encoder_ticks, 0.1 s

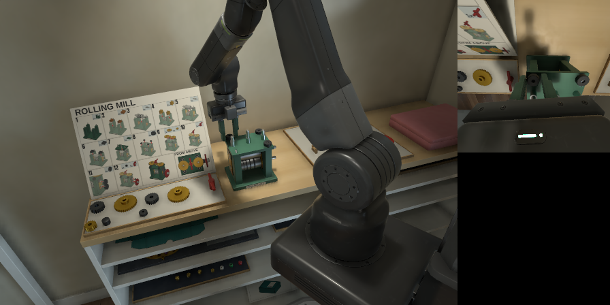R joints 3 36 96 0 47 21, 504 -88 150, 0 0 -100, -41 -91 0, 31. Torso joints 478. Camera -110 457 629, 63 -55 -55, -70 -71 -9
2082,2462,3141,2049,2587,2288,31,478

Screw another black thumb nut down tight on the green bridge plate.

2083,2463,3139,2051,2590,1958,31,478
